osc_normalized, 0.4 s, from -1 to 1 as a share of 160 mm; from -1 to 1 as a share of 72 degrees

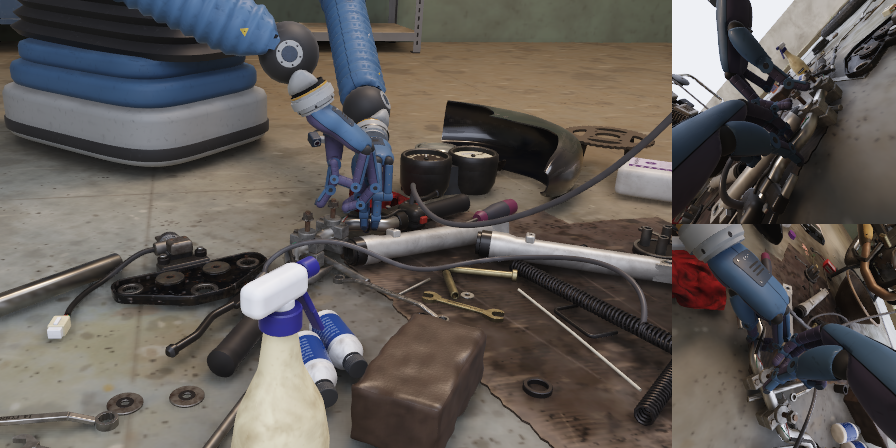R 753 -286 87, -12 -6 -99, 87 48 -13, 25, tips 15 21 144, 23 62 142, 6 62 142, -9 32 71. L 774 -215 33, 27 -35 -90, -56 70 -44, 18, tips 15 -26 145, 24 -61 143, 7 -58 142, -9 -36 58. Camera 1291 -1135 442, -50 79 -37, 84 54 3

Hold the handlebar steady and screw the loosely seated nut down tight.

[0.000, -0.001, -0.001, 0.011, 0.002, 0.361, 0.55, 0.000, 0.000, 0.000, 0.003, -0.003, 0.006, 0.000, 0.000, 0.000, 0.000, 0.000, 0.000, 0.000, -0.001, 0.000, 0.000, 0.000, 0.000, 0.93, 0.000, 0.000, 0.000, 0.000, 0.000, 0.000, 0.000, 0.000, 0.000, 0.000, 0.000, 0.000]
